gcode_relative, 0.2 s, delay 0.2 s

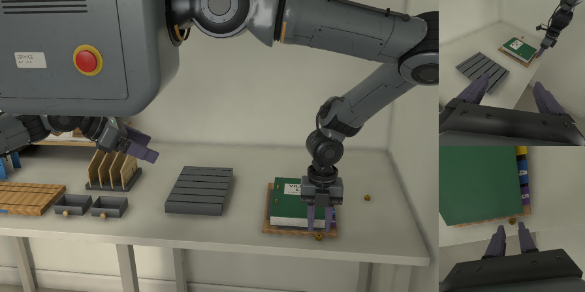R 227 -431 47, 0 0 -100, 0 -100 0, 29. L 224 -16 238, 39 -73 -56, -88 -47 0, 94. Base. Camera -711 -369 673, 90 17 -41, 17 -98 -4

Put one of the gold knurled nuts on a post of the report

T1 G91 G1 X-0.9 Y-0.8 Z-12.4
